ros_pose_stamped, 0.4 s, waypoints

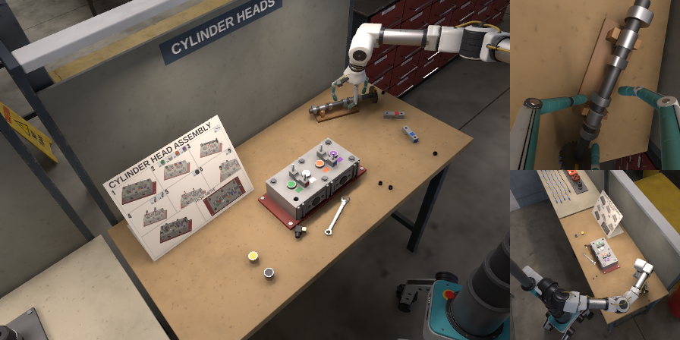R 630 -506 884, 13 -17 -98, 46 -86 21, 93, tips 0 -22 199, 43 27 202, -74 44 199. Base. Camera 398 783 1952, 32 -58 -75, -92 -38 -10
pose: {position: {x: 0.6297, y: -0.5062, z: 0.8838}, orientation: {x: 0.964, y: 0.243, z: 0.042, w: 0.099}}
gripper: {position: 0.0931}
thumb: {thumb_x: 0.0000, thumb_y: -0.0218, thumb_z: 0.1987}
index: {index_x: 0.0433, index_y: 0.0270, index_z: 0.2015}
middle: {middle_x: -0.0740, middle_y: 0.0438, middle_z: 0.1987}
base: {forward: 0.0000, left: 0.0000, turn_left: 0.000}

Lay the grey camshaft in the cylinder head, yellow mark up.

pose: {position: {x: 0.6295, y: -0.5060, z: 0.8834}, orientation: {x: 0.964, y: 0.242, z: 0.042, w: 0.100}}
gripper: {position: 0.0876}
thumb: {thumb_x: 0.0000, thumb_y: -0.0183, thumb_z: 0.1993}
index: {index_x: 0.0407, index_y: 0.0240, index_z: 0.1996}
middle: {middle_x: -0.0731, middle_y: 0.0431, middle_z: 0.1993}
base: {forward: -0.0001, left: -0.0001, turn_left: 0.000}
